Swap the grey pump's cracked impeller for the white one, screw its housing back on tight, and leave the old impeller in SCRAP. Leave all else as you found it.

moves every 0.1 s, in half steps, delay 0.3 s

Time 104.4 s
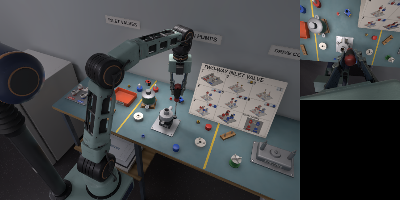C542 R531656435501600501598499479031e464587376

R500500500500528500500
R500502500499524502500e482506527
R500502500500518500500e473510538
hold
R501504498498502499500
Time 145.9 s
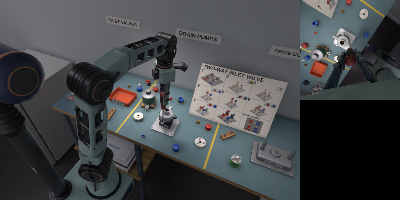C542 R514658423501600500536499407031e459582354

hold
hold
R500496500498508499500
R500490500498518499500
R501488498500532500500
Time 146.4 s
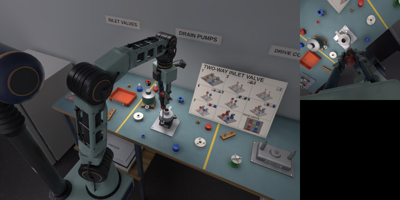C542 R514658423501600500555499417031e459582354

R501494498500548500500
R501498498500572500500
R501500498500590500500
R499500497500600500500
R499500497500604500500
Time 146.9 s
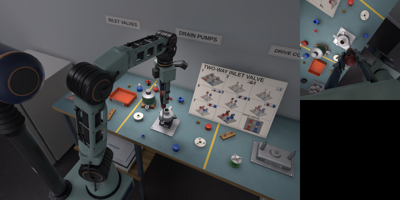C542 R514656423502600499527499404031e459582354

R499500497500604500500
R497500496500604500500
R496500498500604500500
R496498498500604500500
R498498499500602500500
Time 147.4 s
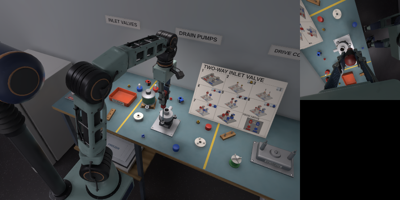C542 R514657422501600499439500421031e458581355

R497500501500602500500
R497500501500606500500
R497500501500604500500
R497500501500602500500
R497500501500604500500
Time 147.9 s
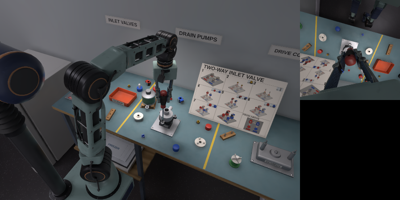C542 R513657422500600499400500506031e457581355

R499500502500604500500
R498500504500604500500
R498500504500604500500
R499500502500602500500
R501498503500604500500
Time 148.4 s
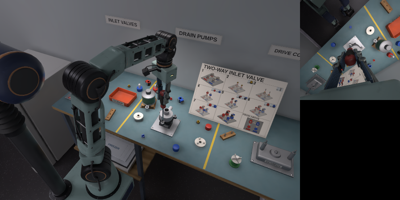C542 R512656422500600500448500586031e456581355

R501498503500604500500
R501500503501604498500
R501500503501600498500
R502500501500582500500
R502500501500560500500
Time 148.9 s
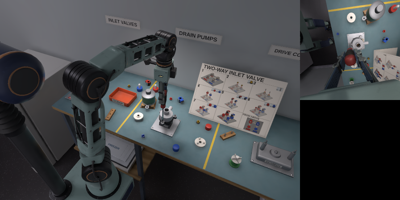C542 R512656423500600501541499591031e456581356

R500502500500532500500
R500504500
R500508500
R500512500500496500500
R498508499500478500500
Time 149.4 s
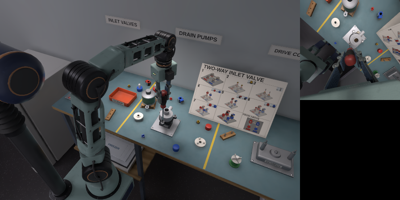C542 R512657423501600501583499555031e456581356

R501504498500454500500
R499504497500426500500
R499504497500406500500e507502495
R499504497500396500500
R502504496499386502500
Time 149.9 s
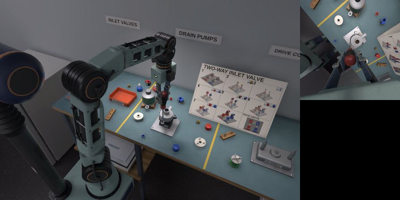C542 R512658423501600501568499573031e455581356

R499504497500390500500
R499504497498394499500
R501504498498394499500
R504504497499392502500
R502504496500392500500
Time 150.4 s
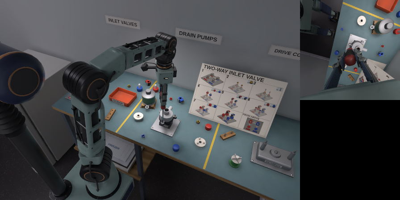C542 R512658423500600501480499598031e456581355

R502504496500392500500
R501504498498392499500
R503504499498392499500
R503504499500392500500
R504504500500394500500
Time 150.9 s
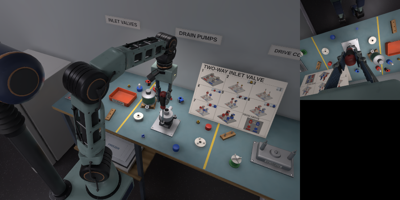C542 R512658422500600500407500538031e456581355

R504504502498394499500
R504504502498392499500
R502504501500392500500
R502504501500392500500e509500495
R502504501500394500500
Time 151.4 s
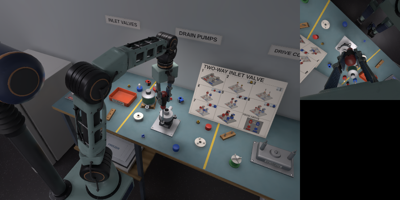C542 R513658422500600499417500444031e458582355

R502504501500394500500
R501504503500394500500
R501504503498398499500
R499504502498416499500
R500504500500438500500
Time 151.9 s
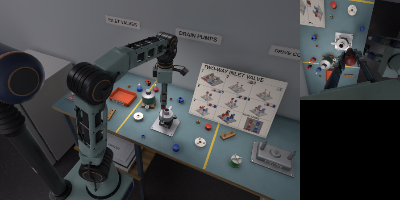C542 R514658423501600500501500400031e459582354

R500504500500466500500
hold
hold
R501496498500506500500
R501490498500516500500
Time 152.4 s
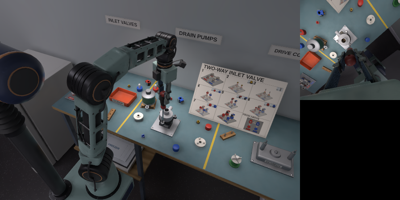C542 R513658423501600500555499416031e459582354

R501488498500532500500
R501494498498548499500
R501498498498572499500
R501500498500592500500
R499500497500600500500
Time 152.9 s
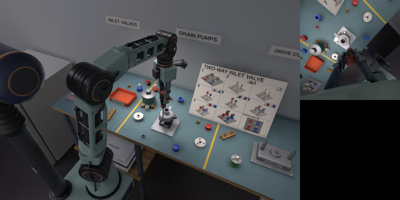C542 R514656423501600500539499408031e459582354

R499500497500604500500
R499500497500604500500
R497500496500602500500
R496500498500602500500
R497500501500604500500
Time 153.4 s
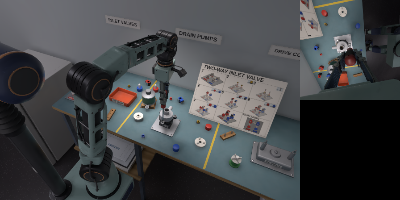C542 R514656422501600499454499411031e458582355

R498500499500602500500
R498498499500602500500
R496498500500604500500
R497500501500604500500
R497500501500604500500
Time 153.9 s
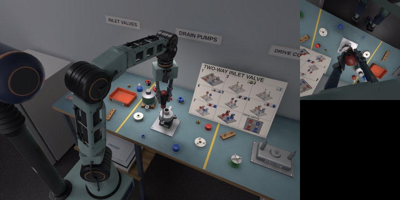C542 R513656422500600499401499487031e457581355

R497500501500602500500
R498500504500602500500
R498500504500604500500
R499500502500604500500
R499500502500602500500
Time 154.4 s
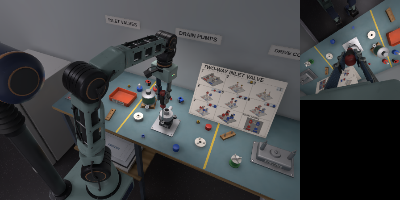C542 R512656422500600500433500574031e456581355

R501498503500604500500
R501498503500602500500
R501500503500604500500
R501500503500600500500
R502500501500582500500
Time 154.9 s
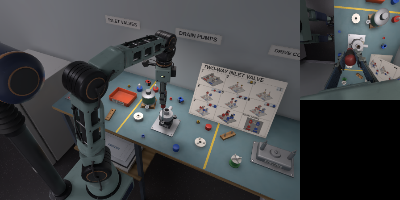C542 R512656423500600501522499597031e455581355

R502500501500558500500
R500502500500532500500
R500504500500512500500
R500508500
R500512500500496500500
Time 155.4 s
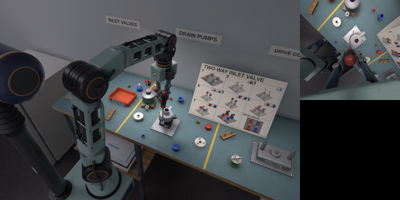C542 R512656423501600501582499557031e456581356

R500508500500478500500
R498504499500454500500e505500494
R498504499500428500500
R499504497500404500500
R499504497500394500500
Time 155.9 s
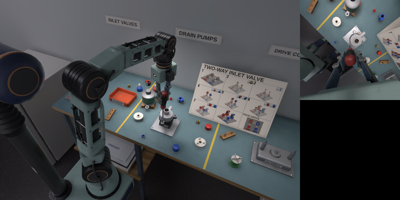C542 R512658423501600501577499564031e456581356

R499504497500394500500
R499504497500394500500
R501504498500392500500
R501504498498394499500
R502504496499394502500
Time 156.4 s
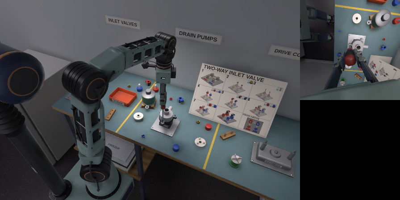C542 R512658423500600501499499600031e456581355

R502504496500392500500
R502504496500394500500
R503504499498394499500
R504504500497392501500
R504504500497394501500
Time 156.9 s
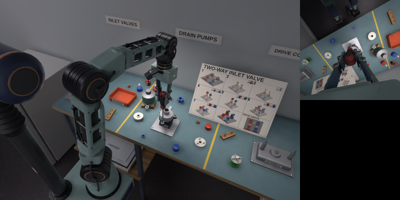C542 R512658422500600501417499555031e456581355

R503504499500392500500
R503504499500392500500e507502495
R502504501500394500500
R504504502500392500500
R501504503500392500500
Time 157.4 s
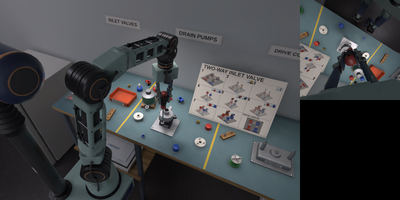C542 R513658422500600500408500461031e458581355

R501504503498394499500
R501504503500392500500
R502504501500392500500
R499504502500396500500
R499504502500414500500e505500494
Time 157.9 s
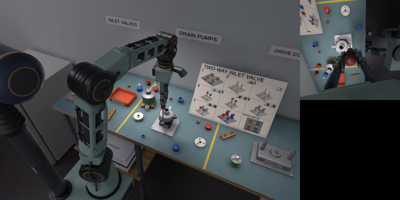C542 R514658423501600499481499402031e459582355

R499504502500438500500
R500504500500466500500
R500504500
hold
R500504500500498500500
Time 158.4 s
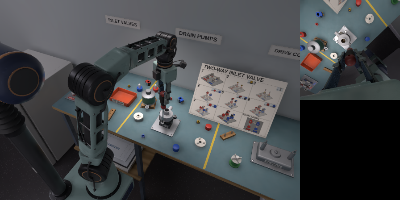C542 R514658423501600500553499415031e460582354

hold
R500504500
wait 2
Re492500507
hold
Re489498510
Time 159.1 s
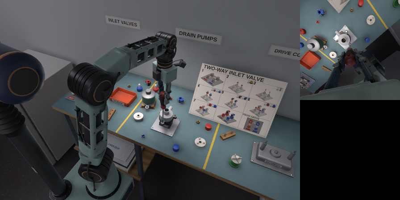C542 R513658423501600500555499417031e460582354

hold
Re492500507
hold
R500506500
Re494500508
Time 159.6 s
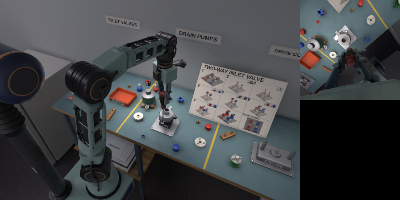C542 R513658423501600500555499417031e458581355

hold
R500506500498500499500
R500506500
Re495500506
hold
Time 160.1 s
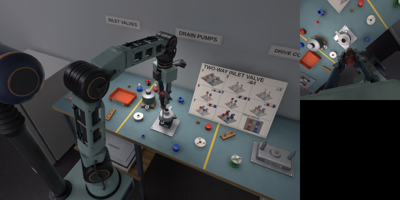C542 R514658423501600500555499417031e456582357

hold
hold
Re494500508
hold
hold
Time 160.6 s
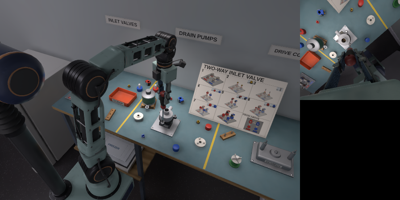C542 R513658423502600500555499417031e455582357

hold
Re495500506
hold
R500494500
R500468500
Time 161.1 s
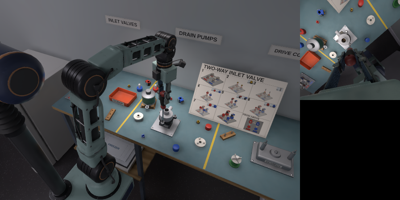C542 R513658423502600500555499417031e454582358

R511450486500506496500
R532462456499522484500
R554484429500536473500
R568506415500544469500
R576518412499548466500e490498446
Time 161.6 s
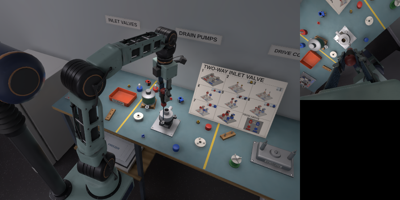C542 R514652422503600499554498416031e453581358

R580526417500548464500e498500454
R583530420500548464500
R585532421500550464500
R587534426498550463500
R590536433498548463500
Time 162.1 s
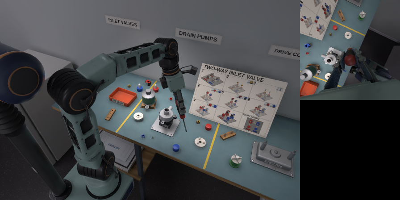C542 R532654400529595493514488402031e450581344

R595538437499548466500
R595538441499546466500
R591544444498542468500
R583554453498536472500
R563560466499526479500
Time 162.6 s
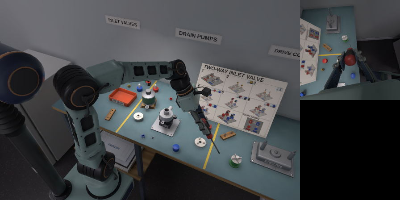C542 R556663381550582473466490407031e452581351

R532562484501514489500
R509552495500504496500
R500528500
hold
hold
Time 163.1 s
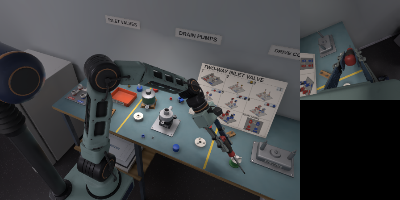C542 R574677370556571457439499420031e464585371

R500500500
R500506500
R499520502
R499530502
R499532502
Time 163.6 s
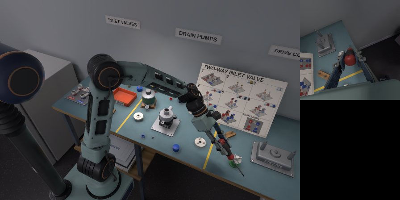C542 R574681370556570457440500420031e465586373

R497526501
R494518504503500499500
R489516508
R485520513
R481530515
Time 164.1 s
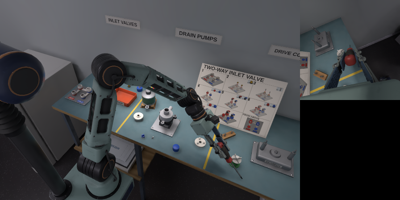C542 R574687370556570457440499420031e466588377

R480536515
R478542514
R480548513
R483550512
R487550509
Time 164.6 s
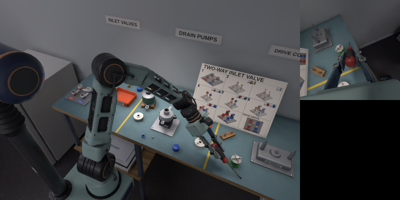C542 R570694374558569457440501420031e466589381

R490548506
R494542504
R495534502
R496526503
R497518501501500503519
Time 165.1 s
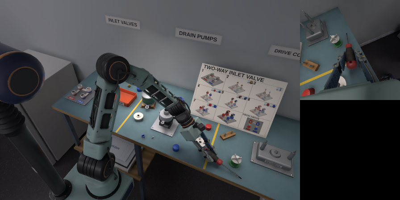C542 R566706377558570457440501420031e467594390

hold
R500502500
hold
hold
hold
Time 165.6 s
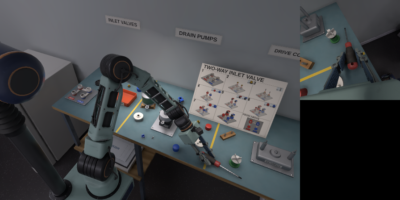C542 R565712377557570457440500420042e469597395

hold
hold
R494470504
R486442511500500500506
R473426525502498501500
R463430540501496503500
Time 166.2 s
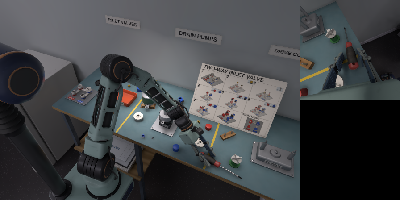C542 R565712377557570457440500420050e469597394

R449442560500492504500
R436458578500488504500
R427464587502488505500
R427466587502488505500
R427466587502486505500
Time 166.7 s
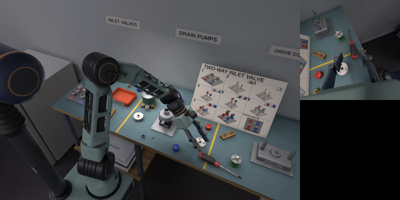C542 R555694388557572461444500417056e460587379

R426468589504486506500
R427468587504486506500
R426466589502486505500
R427468587502488505500
R430474584504488506485
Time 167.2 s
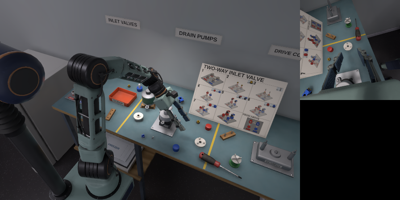C542 R535685412558576471455500411056e453584372

R448502562502490505500
R467532540501494503500
R486548520
R497548505502498501496
R501530498
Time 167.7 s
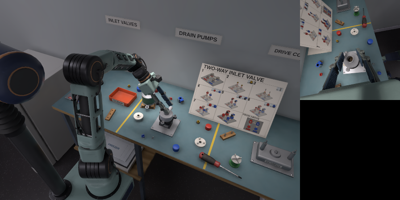C542 R518680432558579478465500406042e449584374

R501510498500500500497
R500502500500500500500
R500500500500500500497
hold
R500500500500500500497
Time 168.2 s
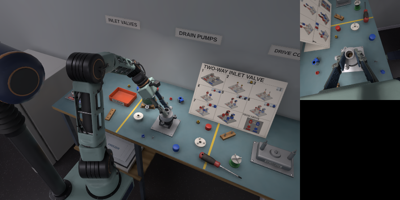C542 R517688434558579479465500406034e449586380

hold
R500500500500500500490
R500500500500500500490
R500500500502500501490
hold
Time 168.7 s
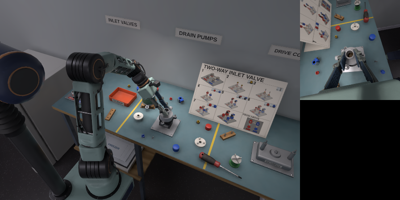C542 R517688434558579479465500406030e449586380

hold
R500496500
R500490500
R500484500
R500484500
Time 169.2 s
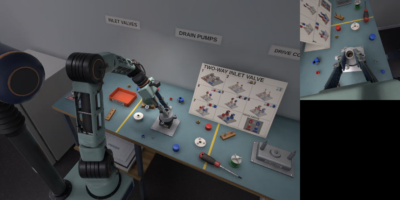C542 R517688434558579479465501406029e449586379

R500488500
R500496500498500499500
hold
hold
hold
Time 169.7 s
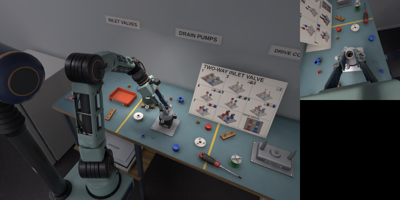C542 R517685434558579479465501406029e449585378

R500472500
R504446500
R522442491500506500500
R545456480500512500500
R572490470500516500500
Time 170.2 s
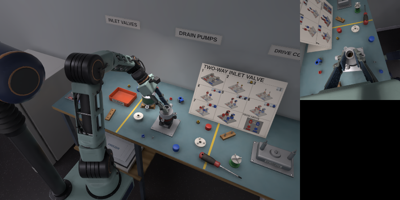C542 R517681434558579479466500406029e449585377

R590524461500520500500e518514537
R590552461500522500500
R581566466501520498500
R570574470501516498500
R556576476501512498500
